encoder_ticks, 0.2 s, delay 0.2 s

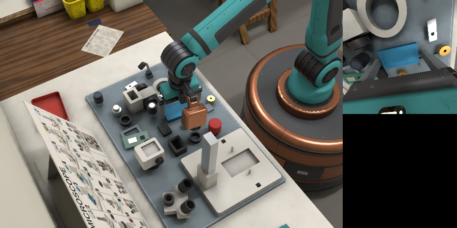R joints 0 7 108 0 65 -82, 698 2 30, 0 0 -100, -99 13 0, 110. Camera 1164 743 1183, -30 -51 -80, -85 53 -2
2045,2128,3274,2045,2787,1115,110

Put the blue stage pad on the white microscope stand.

2044,2130,3273,2046,2786,1115,62
